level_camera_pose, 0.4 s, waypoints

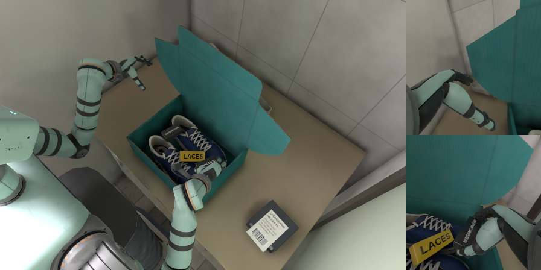R 21 840 358, -17 81 56, 91 -8 40, 64, tips 12 2 104, 18 78 105, 4 79 105. L -190 741 649, 59 81 4, -14 15 -98, 81, tips 13 11 103, 18 -89 104, 4 -90 105. Base. Camera 990, 1 87 49, 100 -1 0
R505710339483581556591492540064t500500500i500500500m500500500 L453685412559581504486515402081t500500500i500500500m500500500 B500500500

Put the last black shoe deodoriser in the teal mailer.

R493720339479582554593500537049t502530497i499478499m500491499 L452685412559581504486515402081
